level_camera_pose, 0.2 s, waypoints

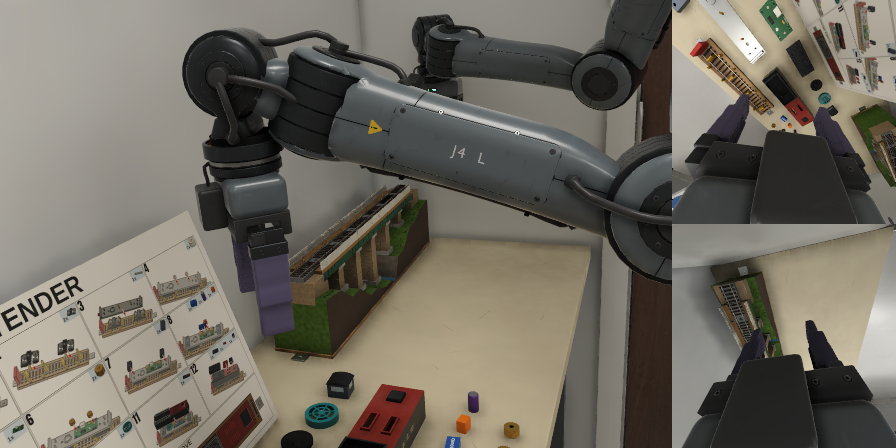R 180 274 1311, 0 100 1, 92 0 -40, 60. L -91 252 570, 0 100 0, -31 0 95, 94. Base. Camera 516, -3 31 95, 100 9 0
R545569578500600501592500460060 L477563393500600500469500595094 B500500500

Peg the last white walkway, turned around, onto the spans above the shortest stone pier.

R545570578500600500592500460060
